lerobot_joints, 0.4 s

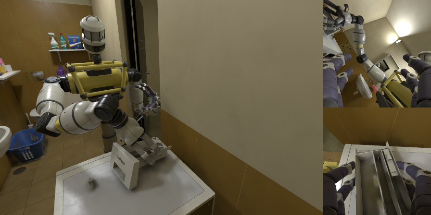R joints 73 9 -46 61 -105 92 -138, 897 6 64, 4 51 -86, 100 -1 4, 132, tips 29 -83 234, 29 74 234, -29 83 235, -29 -74 234. L joints -13 5 20 137 119 -72 97, 419 210 203, 25 -87 42, -52 24 82, 179, tips 29 103 235, 29 -102 235, -29 -102 235, -29 102 235. Torso joints 546. Camera 1507 -304 588, -77 51 -38, 56 83 -2
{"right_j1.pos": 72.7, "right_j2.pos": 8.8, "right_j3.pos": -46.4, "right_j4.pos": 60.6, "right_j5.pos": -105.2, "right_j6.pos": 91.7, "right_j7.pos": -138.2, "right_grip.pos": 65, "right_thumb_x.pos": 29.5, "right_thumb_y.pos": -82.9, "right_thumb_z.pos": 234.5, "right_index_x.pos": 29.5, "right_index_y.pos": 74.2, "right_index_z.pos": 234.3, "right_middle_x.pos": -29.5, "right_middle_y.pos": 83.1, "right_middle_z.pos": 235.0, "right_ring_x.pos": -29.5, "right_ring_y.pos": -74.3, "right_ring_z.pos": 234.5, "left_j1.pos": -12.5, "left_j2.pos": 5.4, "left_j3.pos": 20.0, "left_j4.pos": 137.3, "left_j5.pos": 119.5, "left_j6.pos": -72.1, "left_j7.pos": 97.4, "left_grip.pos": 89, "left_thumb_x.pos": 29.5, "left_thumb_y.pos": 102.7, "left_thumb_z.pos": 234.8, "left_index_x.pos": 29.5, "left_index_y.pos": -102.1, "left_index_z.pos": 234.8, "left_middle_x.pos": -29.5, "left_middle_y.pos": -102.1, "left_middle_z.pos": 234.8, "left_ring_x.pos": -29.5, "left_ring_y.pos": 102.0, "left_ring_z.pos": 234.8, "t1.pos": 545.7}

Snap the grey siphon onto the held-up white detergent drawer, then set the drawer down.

{"right_j1.pos": 71.4, "right_j2.pos": 10.1, "right_j3.pos": -47.7, "right_j4.pos": 70.8, "right_j5.pos": -117.6, "right_j6.pos": 87.2, "right_j7.pos": -105.5, "right_grip.pos": 58, "right_thumb_x.pos": 29.5, "right_thumb_y.pos": -59.5, "right_thumb_z.pos": 234.2, "right_index_x.pos": 29.5, "right_index_y.pos": 38.7, "right_index_z.pos": 230.8, "right_middle_x.pos": -29.5, "right_middle_y.pos": 57.4, "right_middle_z.pos": 235.9, "right_ring_x.pos": -29.5, "right_ring_y.pos": -38.5, "right_ring_z.pos": 230.8, "left_j1.pos": -12.6, "left_j2.pos": 5.4, "left_j3.pos": 20.0, "left_j4.pos": 137.3, "left_j5.pos": 119.5, "left_j6.pos": -72.1, "left_j7.pos": 97.4, "left_grip.pos": 89, "left_thumb_x.pos": 29.5, "left_thumb_y.pos": 102.6, "left_thumb_z.pos": 234.8, "left_index_x.pos": 29.5, "left_index_y.pos": -102.7, "left_index_z.pos": 235.1, "left_middle_x.pos": -29.5, "left_middle_y.pos": -102.7, "left_middle_z.pos": 235.0, "left_ring_x.pos": -29.5, "left_ring_y.pos": 102.6, "left_ring_z.pos": 235.1, "t1.pos": 545.6}
